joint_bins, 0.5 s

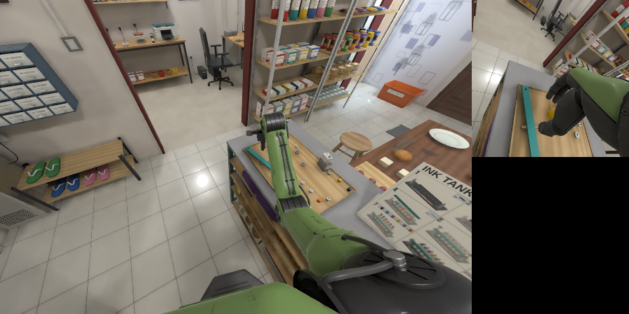R joints 34 10 95 -92 6, 627 -248 175, 1 -8 -100, 98 -17 2, 47, tips 15 16 125, 24 78 125, 6 78 125, -10 40 66. Torso joints 790. Base. Camera 127 -17 683, 65 -14 -75, -21 -98 0

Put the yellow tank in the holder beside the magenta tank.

152 151 53 171 191 125 128 128 128 128 128 128 128 128 128 128 128 128 128 128 128 128
